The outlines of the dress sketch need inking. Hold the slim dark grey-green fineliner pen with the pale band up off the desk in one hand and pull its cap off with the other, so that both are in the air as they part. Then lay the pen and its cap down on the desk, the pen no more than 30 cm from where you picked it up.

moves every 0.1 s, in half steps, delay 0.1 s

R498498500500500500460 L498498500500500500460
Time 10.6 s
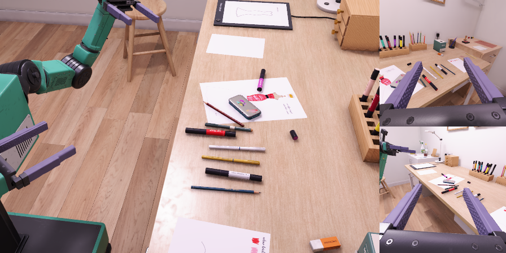C542 R440626388567507574574507433080e392692331 L473617491564507423427475437080e407678523

R509500504501502506460 L514510491503498503460
R528502511500506516460 L541530477507496506460
R542504514500510525475 L562546466508494508460
R549506518501514529500 L571554460510492511478
R551506519503514532500 L574556458511492513500
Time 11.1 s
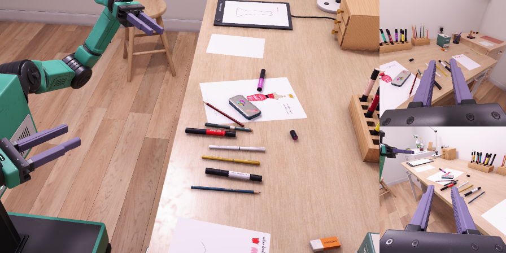C542 R447627391569517570568518429032e393685326 L483625485566514426430475433018e407678523

R549504518503514532500 L574558458513490513500
R549506518501514529500 L573556460517488516500
R551506519501514529500 L570554459520486519500
R551504519503514532500 L563550462520484521500e529442509
R549504518503514532500 L553544470521484524500e542450496
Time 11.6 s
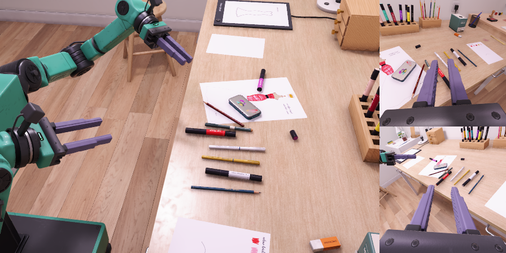C542 R462629396570536562550536422032e401666319 L503641474569536437441476423018e410669526

R549504520501514531500 L543536475522484522500e554462482
R549504520501514531500 L534530477522484522500
R546504521501514529500 L528526476521484524500
R547506520501512529500 L526522477523484524500
R547504520501512529500 L523520481523484522500
